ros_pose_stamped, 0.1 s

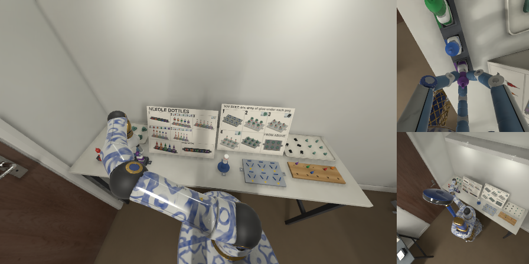R 506 388 879, -1 0 -100, 42 -91 -1, 17, tips 0 -16 146, 15 8 146, -15 8 146. Base. Camera 18 135 1507, 67 -14 -73, -20 -98 0
pose: {position: {x: 0.5061, y: 0.3885, z: 0.8788}, orientation: {x: -0.977, y: -0.213, z: 0.006, w: 0.002}}
gripper: {position: 0.0166}
thumb: {thumb_x: 0.0000, thumb_y: -0.0156, thumb_z: 0.1464}
index: {index_x: 0.0148, index_y: 0.0075, index_z: 0.1457}
middle: {middle_x: -0.0147, middle_y: 0.0081, middle_z: 0.1458}
base: {forward: 0.0000, left: 0.0000, turn_left: 0.000}

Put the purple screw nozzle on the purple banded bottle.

pose: {position: {x: 0.5059, y: 0.3876, z: 0.8765}, orientation: {x: -0.999, y: 0.038, z: 0.007, w: 0.000}}
gripper: {position: 0.0019}
thumb: {thumb_x: 0.0000, thumb_y: -0.0100, thumb_z: 0.1441}
index: {index_x: 0.0069, index_y: 0.0042, index_z: 0.1421}
middle: {middle_x: -0.0076, middle_y: 0.0027, middle_z: 0.1421}
base: {forward: 0.0001, left: 0.0002, turn_left: 0.000}
